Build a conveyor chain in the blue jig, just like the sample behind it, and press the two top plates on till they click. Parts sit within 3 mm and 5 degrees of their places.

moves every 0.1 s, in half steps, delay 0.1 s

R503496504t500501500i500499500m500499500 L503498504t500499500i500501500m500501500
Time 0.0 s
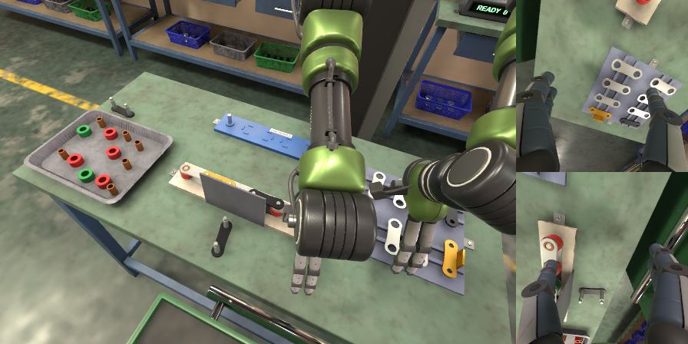C552 R526629306500600500491500400126t500425646i512574647m488574647e532542369 L567618311500600500509500600126t500575645i512426647m488426647e609535364

R499498497497512501500t500509500i500491500m500491500 L502498505496488503500t500491500i500509500m500509500
R493498487490530501500t500512500i500488500m500488500 L500500509493470505500t500488500i500512500m500512500
R487496486490550501500t500511500i500489500m500489500 L505498525493448505500t500489500i500511500m500511500
R486490492491566500500t500510499i500490499m500490499 L514494546498434504500t500489500i500511500m500511500
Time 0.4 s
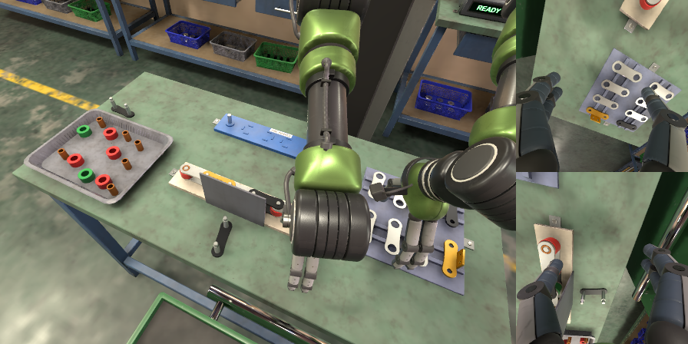C552 R525629304499600497481497402112t500435646i512564647m488564647e531542369 L566618311499600498499502600113t500566646i512436647m488436647e611539366

R485486503498576499500t500511500i500489500m500489500 L523492563504428500500t500499500i500501500m500501500
R485484510501580498500t500502500i500501500m500501500 L529490573507426499500t500495501i500504501m500504501
R484484512503582499500t500505500i500497500m500497500 L529492573505424498500t500496500i500504500m500504500
R484484509502582501500i500496500m500496500 L526492569504422500500t500497500i500504500m500504500
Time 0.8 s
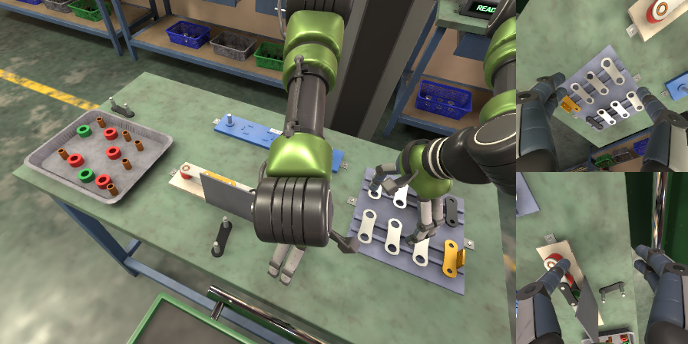C552 R522627304498600496441496420096t500443646i512556647m488556647e527545373 L569617321500600498458501591102t500560646i512441647m488441647e620553379

R484486505501582503500i500496500m500496500 L523494563503422499500t500498499
R484488500499582502500t500503500i500496500m500496500 L522494560502422501500
R485488499499582502500t500504500i500498500m500498500 L520496559500420500500t500495500i500503500m500503500
R485488499498582504500t500508500i500495500m500495500 L519494561500420500500t500499500i500501500m500501500
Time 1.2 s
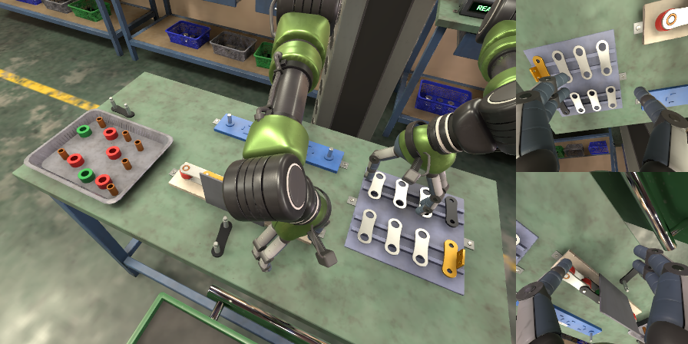C552 R518625304495600499407495463086t500448646i512552647m488552647e525551381 L574616333500600500418500557094t500556646i512445647m488445647e632564398

R482488499498582504500t500502500i500499500m500499500 L519494561500420500500t500494500i500504500m500504500
R483488498498582504500t500498500 L519494561500422500500t500501500i500500499m500500499
R483488498498582504500 L519496561500422500500
R483488498500582504500 L519494561499422502500m500499500
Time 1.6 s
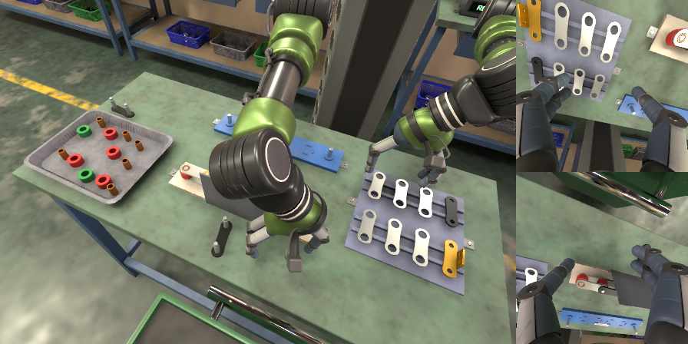C552 R516623303493600501400493505083t500450646i512550647m488550647e524555386 L576615342501600500402501519089t500553646i512447647m488447647e638568410

R483488498501582503500t500499500 L520494559499420502500i500499500m500499500
R483488498501582503500 L520494559499422502500
R484488496501580503500 L517496552500430500500
R483488498503580504500 L515496544500440500500
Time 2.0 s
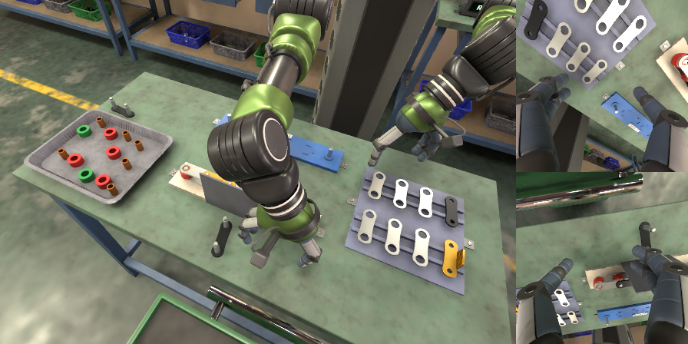C552 R512621303493600505415491552085t500448646i512550647m488550647e525558391 L579614352500600500404500472092t500555646i512446646m488446647e647569424

R482488495503582504500 L509496530500458500500
R482488495503582504500
R483490498501582503500
R483490498502580501500 L501498503
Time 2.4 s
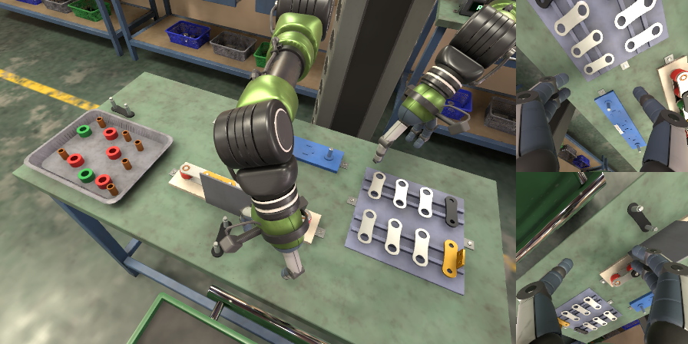C552 R509619302495599510454488588085t500448646i512550647m488550647e527560395 L581614356500600500413500451092t500555646i512446646m488446647e652569430

R483490498502574501500
R488490498502562501500
R491492500502544501500
R497494501
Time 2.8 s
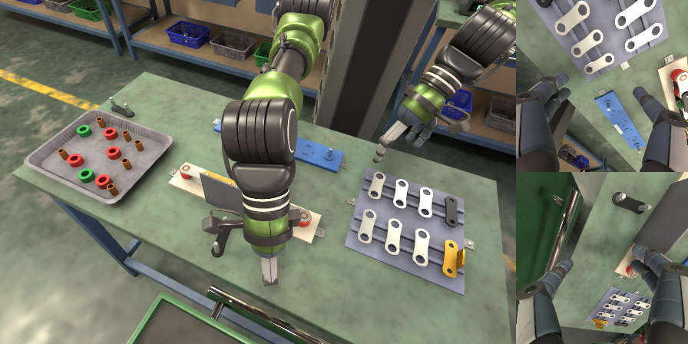C552 R506618301499599513488487599085t500448646i512550647m488550647e527560395 L581614357500600500413500451092t500555646i512446646m488446647e652569430

hold
hold
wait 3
R503496504 L503500504
L504500505
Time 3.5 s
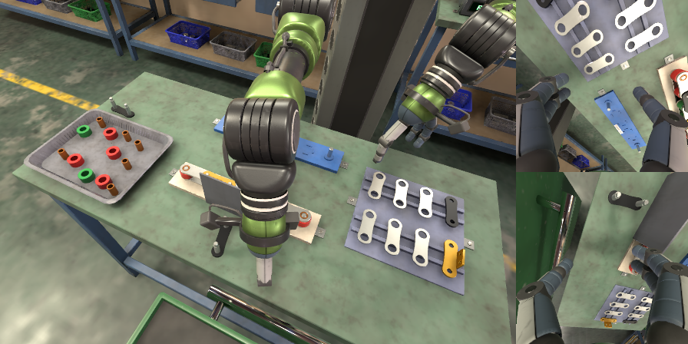C552 R506618301500599513495487599085t500448646i512550647m488550647e527560395 L581614357500600500413500451092t500555646i512446646m488446647e652569430

hold
hold
hold
B500500498
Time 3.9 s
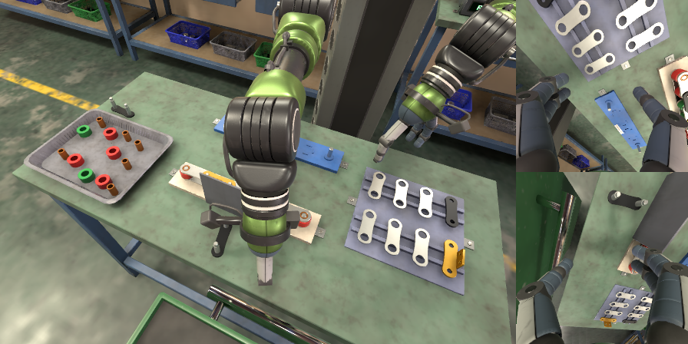C552 R506618301500599513495487599085t500448646i512550647m488550647e527560395 L581614357500600500413500451092t500555646i512446646m488446647e652569430

B498500487
R501498503 B495499470
B493498454
B493498449
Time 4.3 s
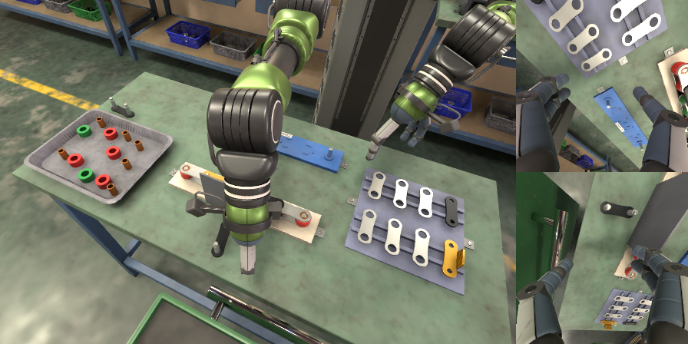C552 R498618307500599513500487599085t500448646i512550647m488550647e525560399 L576614359500600500410500456092t500555646i512446646m488446647e652569429

B493499455
B495499470
hold
hold
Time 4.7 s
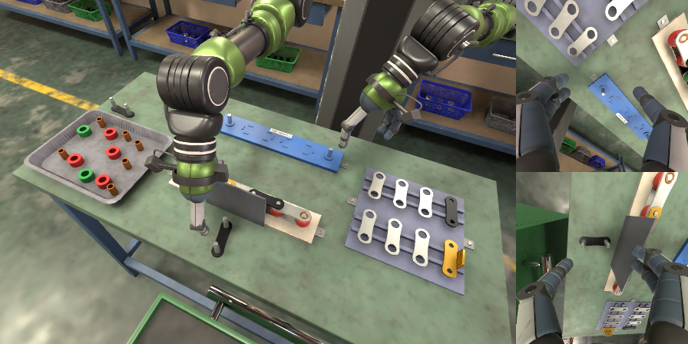C552 R481618323502599513512487598085t500448646i512550647m488550647e519560411 L565614365501600500406500467092t500555646i512446646m488446647e648569425

hold
hold
hold
hold
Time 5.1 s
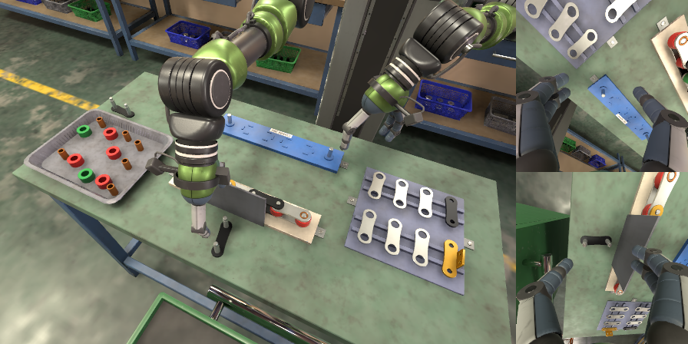C552 R482618321502599513511487598085t500448646i512550647m488550647e519560411 L566614364500600500406500466092t500555646i512446646m488446647e648569425

hold
hold
hold
hold
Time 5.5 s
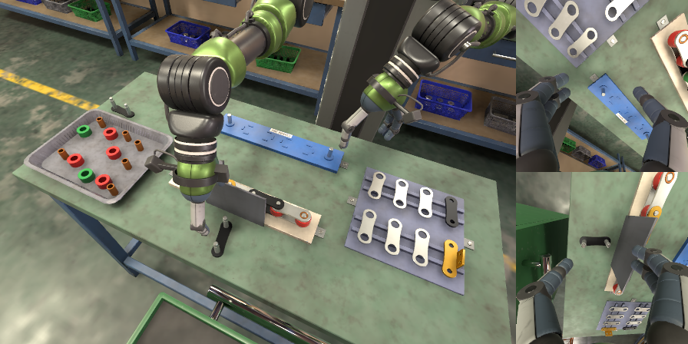C552 R482618322502599513511487598085t500448646i512550647m488550647e519560411 L565614364500600500406500466092t500555646i512446646m488446647e648569425

R505514498495500493500
R507532499490502485500
R506556501487502482500
R504570502488502484500
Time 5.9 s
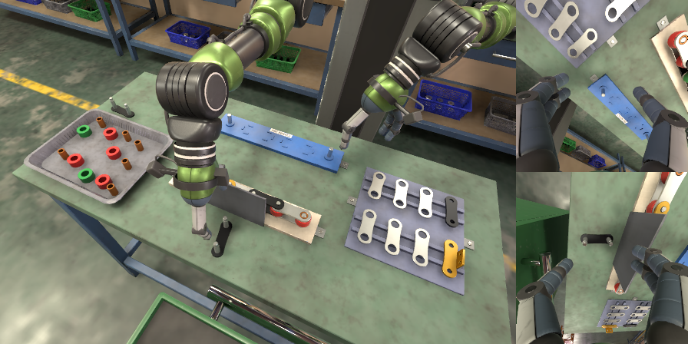C552 R483621321507599510511489599085t500448646i512550647m488550647e518560411 L565614364500600500406500466092t500555646i512446646m488446647e648569425

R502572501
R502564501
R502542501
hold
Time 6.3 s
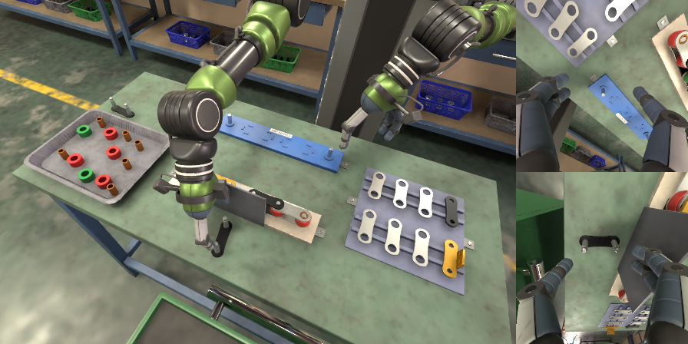C552 R483633321513599506511493599085t500448646i512550647m488550647e517560411 L565614364500600500406500466092t500555646i512446646m488446647e648569425

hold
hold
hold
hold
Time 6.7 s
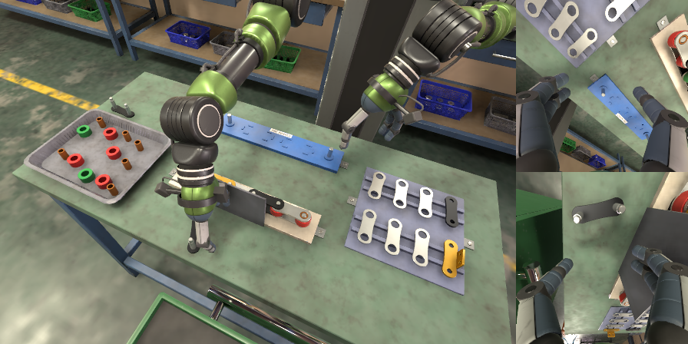C552 R483635321512599506511493599085t500448646i512550647m488550647e517560411 L565614364500600500406500466092t500555646i512446646m488446647e648569425

hold
R477500505496500507500
R450502512492502514500
R434504517492502519500
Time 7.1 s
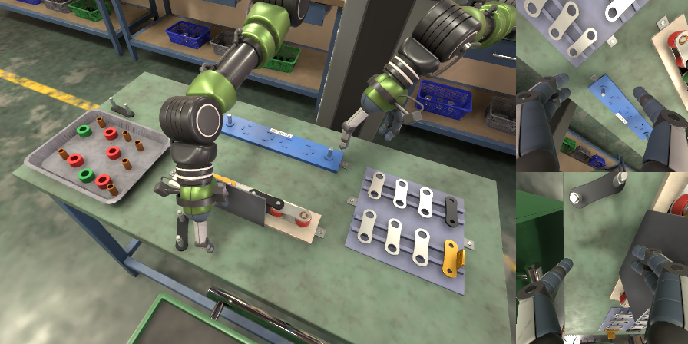C552 R481635322511599505511494599085t500448646i512550647m488550647e517560411 L565614364500600500406500466092t500555646i512446646m488446647e648569425

R436502517492502519500
R455502512494500515500
hold
hold
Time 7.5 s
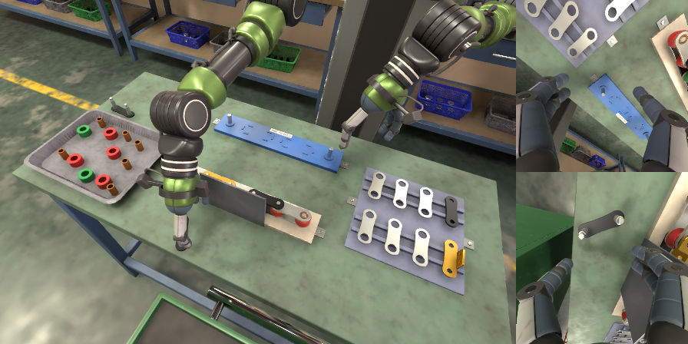C552 R471636324501600500513500599085t500448646i512550647m488550647e515560414 L565614364500600500406500466092t500555646i512446646m488446647e648569425

hold
hold
R478498506500490500500
R456504510500482500500
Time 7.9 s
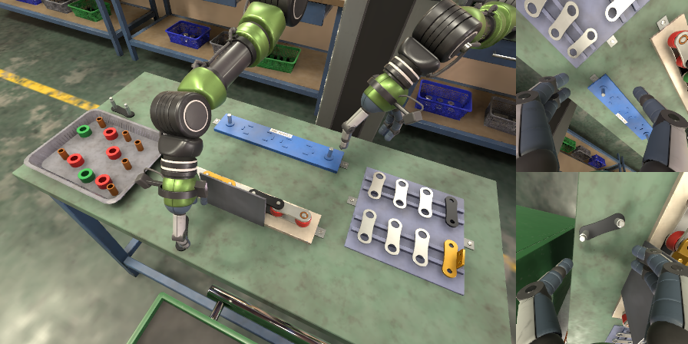C552 R470636324500600500512500599085t500448646i512550647m488550647e515560414 L565614364500600500406500466092t500555646i512446646m488446647e648569425

R453524511500480500500
R468544508500484500500
R485550506
R495540502
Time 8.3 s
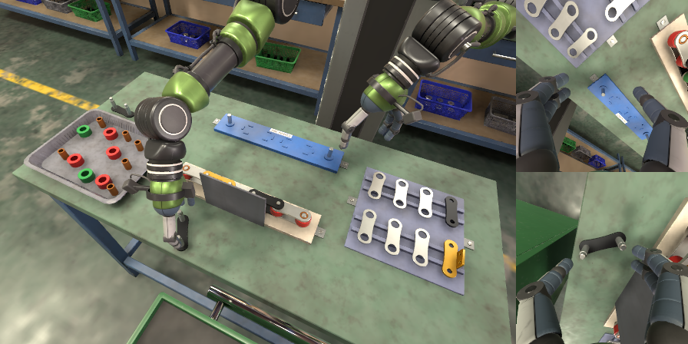C552 R463641325500600500502500600085t500448646i512550647m488550647e510558411 L565614364500600500406500466092t500555646i512446646m488446647e648569425

R501524503
hold
hold
hold
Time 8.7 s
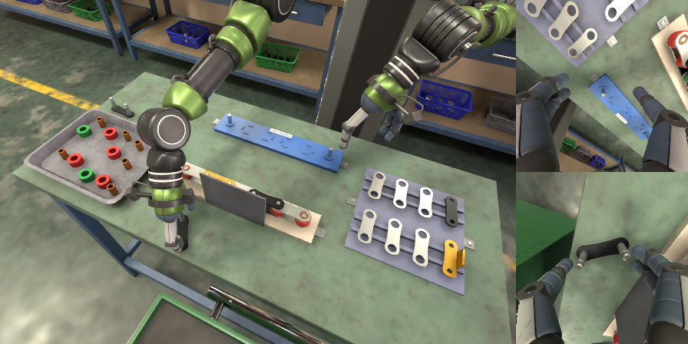C552 R463645325500600500501500600085t500448646i512550647m488550647e508556409 L565614364500600500406500466092t500555646i512446646m488446647e648569425

R502498501
Rt500504500i500497500m500497500
Rt500511500i500489500m500489500
Rt500511500i500489500m500489500
Rt500502500i500499500m500499500
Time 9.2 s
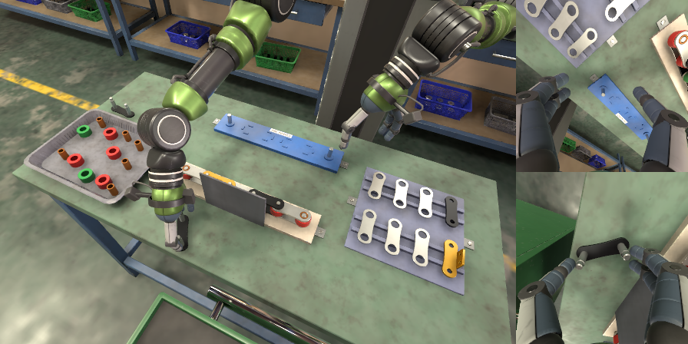C552 R463645325500600500501500600071t500456646i512544647m488543647e508556409 L565614364500600500406500466092t500555646i512446646m488446647e648569425

Rt500504500i500497500m500499500
Rt500507499i500494499m500497499
R501494503t500509499i500492499m500495499
R501478503t500510499i500489499m500493499
R502454501t500510499i500487499m500494500
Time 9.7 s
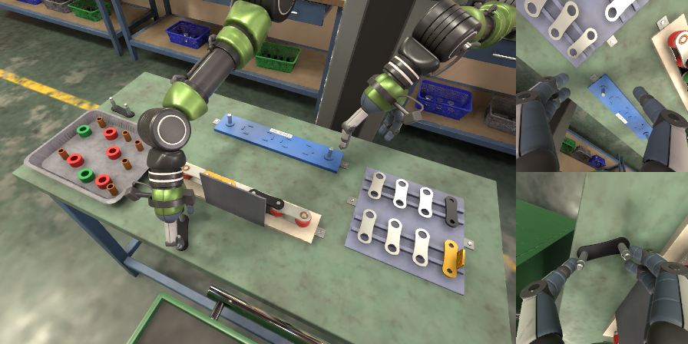C552 R463645325500600500501500600068t500457645i512545647m488540646e508556409 L565614364500600500406500466092t500555646i512446646m488446647e648569425

R502422501t500510499i500486499m500495500
R502394501m500496500
R504376502
R504368502
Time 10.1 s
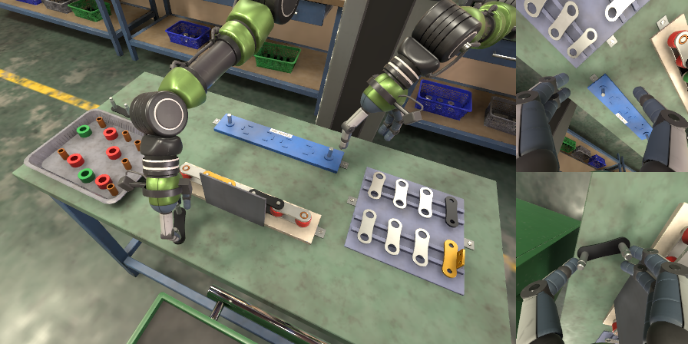C552 R463635325500600500501500600064t500459645i512545647m488534646e511558412 L565614364500600500406500466092t500555646i512446646m488446647e648569425

R506366506
R512372511500496500500
R538400534502486501500
R565436560501476503500
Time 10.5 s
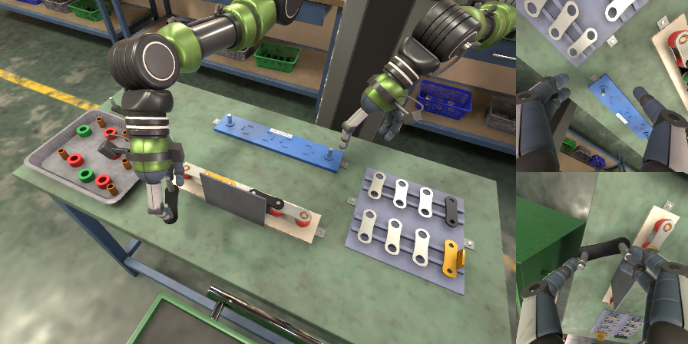C552 R463612325500600500501500600063t500459645i512545647m488533646e513560415 L565614364500600500406500466092t500555646i512446646m488446647e648569425

R588476582502468505500
R595504588500464504500
R599522590500462504500
R597532589500462504500
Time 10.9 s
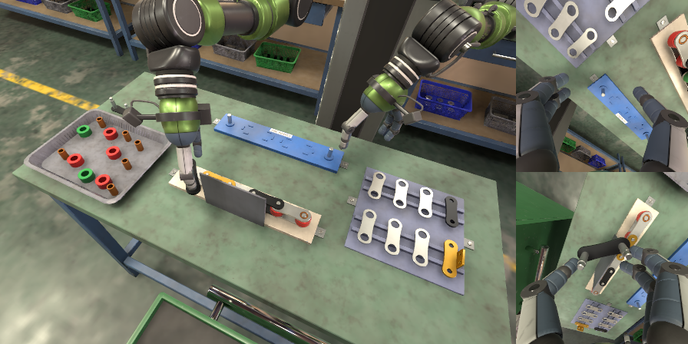C552 R475605337497600500484500599063t500459645i512545647m488533646e521566426 L565614364500600500406500466092t500555646i512446646m488446647e648569425

R595534588500464504500
R595536588500464504500
R595534588500464504500
R597534589498464504500
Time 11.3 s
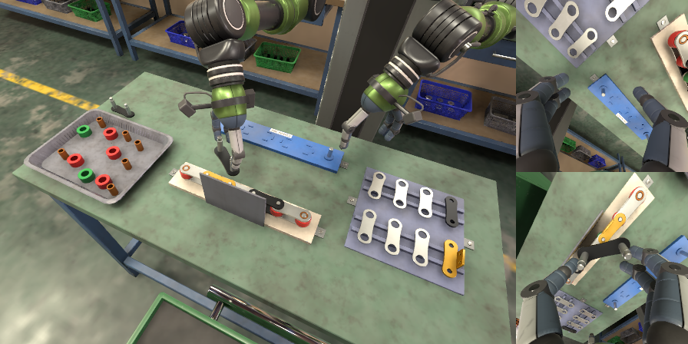C552 R492611352494600498463500593063t500459645i512545647m488533646e532569443 L565614364500600500406500466092t500555646i512446646m488446647e648569425

R594534590498464504500
R594534590498464504500
R594534590498464504500
R595534588498464504500
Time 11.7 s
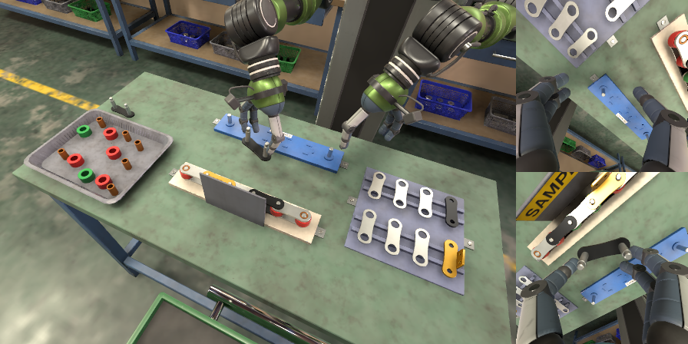C552 R508617368492600495444499583063t500459645i512545647m488533646e542568461 L565614364500600500406500466092t500555646i512446646m488446647e648569425

R594538587498464504500
R594540587496464503500
R588550584496464503500
R581560578496466503500
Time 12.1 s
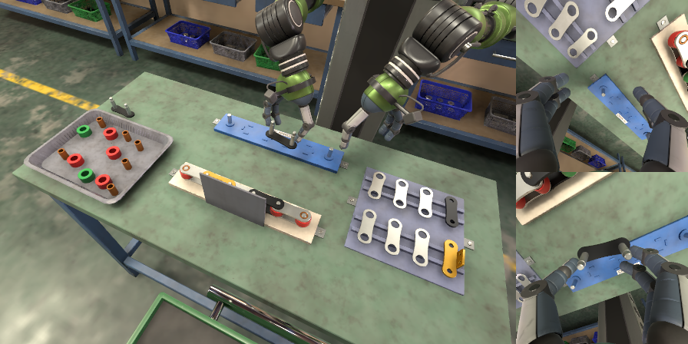C552 R524624383491599492427499568063t500459645i512545647m488533646e548564479 L565614364500600500406500466092t500555646i512446646m488446647e648569425

R562566558497474501500
R540564540497484501500
R519544519500492500500
R508522507500496500500
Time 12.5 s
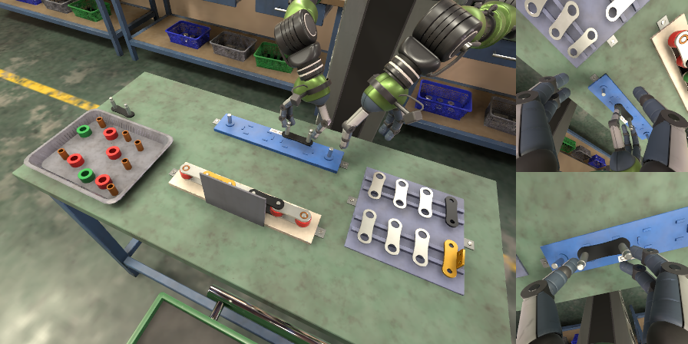C552 R535635394491599489417499555063t500459645i512545647m488533646e547559491 L565614364500600500406500466092t500555646i512446646m488446647e648569425

hold
R502500501
hold
R501500503
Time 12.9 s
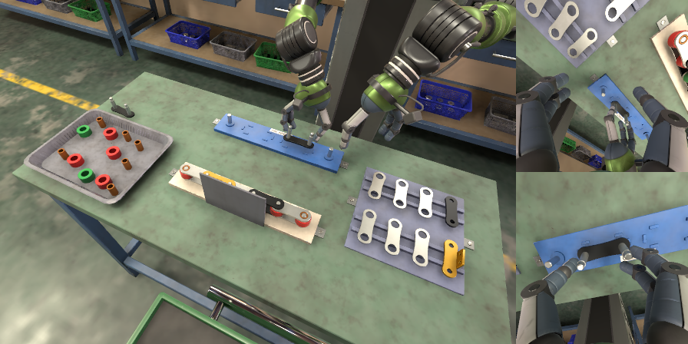C552 R536638394491599489416499554063t500459645i512545647m488533646e546559491 L565614364500600500406500466092t500555646i512446646m488446647e648569425

R499510502496504503500
R498518504494506503500
R498522504
R501516503
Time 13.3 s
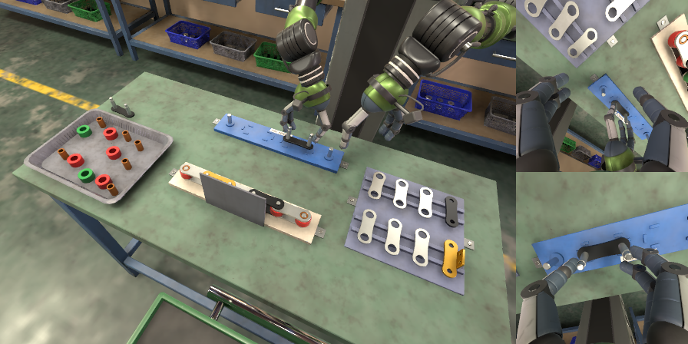C552 R536639395490599487417499555063t500459645i512545647m488533646e546559491 L565614364500600500406500466092t500555646i512446646m488446647e648569425

R502510501
R504504500
R504502502498500499500
R505500503497500496500
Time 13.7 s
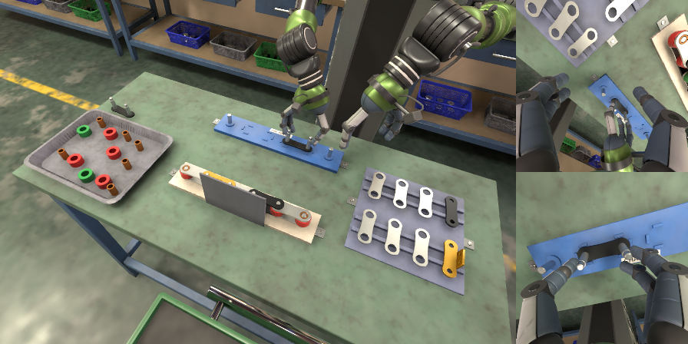C552 R536642395490599486417499556063t500459645i512545647m488533646e546559492 L565614364500600500406500466092t500555646i512446646m488446647e648569425

R503500506
R503500506501500494500
R502500501508500493500
R498500495516500491500
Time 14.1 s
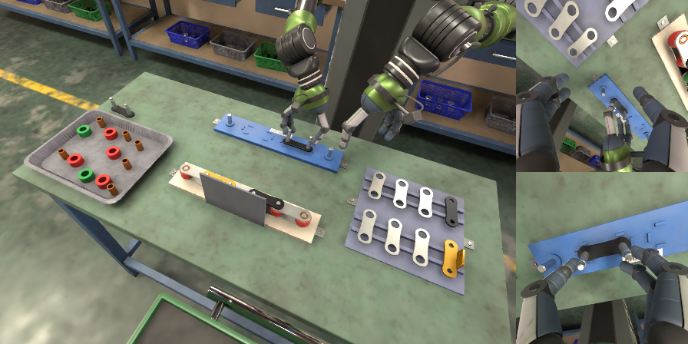C552 R536642395492599486417501556063t500459645i512546647m488533646e547558492 L565614364500600500406500466092t500555646i512446646m488446647e648569425

R496502491518500492500
R496502491516500491500
R497502494510500494500
R498500499
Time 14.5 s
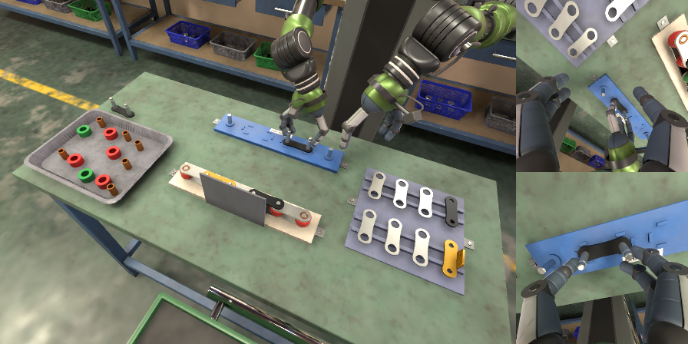C552 R536642394497600495417500556063t500459645i512546646m488533646e547561486 L565614364500600500406500466092t500555646i512446646m488446647e648569425

hold
hold
hold
Rt500506500i500488500 L526506489500494500500t500503500i500497500m500497500
